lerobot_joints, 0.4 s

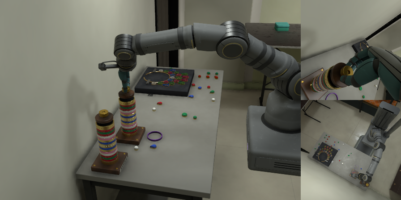R joints -29 49 -31 56 -14 73 85, 613 27 215, 0 0 -100, 30 -95 0, 22, tips 13 21 105, 18 56 105, 3 56 105. Torso joints 537. Base. Camera 262 980 709, 23 -85 -48, -97 -24 -4
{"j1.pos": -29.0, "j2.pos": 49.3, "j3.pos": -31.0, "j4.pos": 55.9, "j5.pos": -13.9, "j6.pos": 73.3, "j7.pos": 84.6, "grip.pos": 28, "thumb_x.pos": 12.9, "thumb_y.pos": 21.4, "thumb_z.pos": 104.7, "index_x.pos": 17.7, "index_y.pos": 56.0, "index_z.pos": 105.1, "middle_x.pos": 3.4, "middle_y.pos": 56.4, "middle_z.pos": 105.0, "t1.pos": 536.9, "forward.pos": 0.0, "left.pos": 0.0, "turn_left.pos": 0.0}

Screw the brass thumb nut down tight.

{"j1.pos": -29.9, "j2.pos": 48.2, "j3.pos": -31.2, "j4.pos": 58.0, "j5.pos": -14.4, "j6.pos": 71.4, "j7.pos": 83.5, "grip.pos": 33, "thumb_x.pos": 13.6, "thumb_y.pos": 18.6, "thumb_z.pos": 104.6, "index_x.pos": 18.0, "index_y.pos": 58.1, "index_z.pos": 105.2, "middle_x.pos": 3.3, "middle_y.pos": 58.6, "middle_z.pos": 105.1, "t1.pos": 537.1, "forward.pos": 0.1, "left.pos": 0.0, "turn_left.pos": 0.0}
